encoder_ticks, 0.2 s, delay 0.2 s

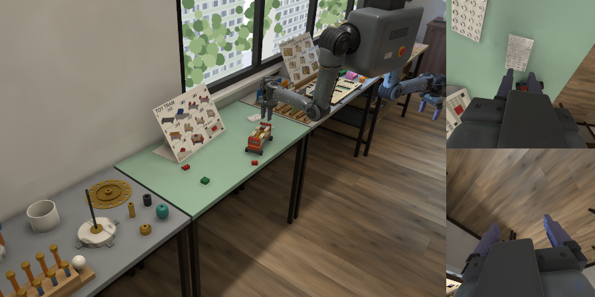R joints -3 -3 96 98 32 -96 -23, -55 -603 77, 0 0 -100, -97 26 0, 94. L joints 2 -3 6 95 -29 -98 -51, 437 232 91, 0 0 -100, -96 -28 0, 32. Torso joints 563. Base. Camera -943 1493 1080, 69 -48 -54, -57 -82 0
2019,2012,3139,3159,2414,960,1788,94,2070,2011,2118,3129,1723,935,1462,32,563,0,0,2048

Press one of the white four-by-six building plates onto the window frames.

2019,2012,3139,3158,2414,961,1787,94,2094,2032,2080,3063,1728,983,1477,77,563,0,0,2048
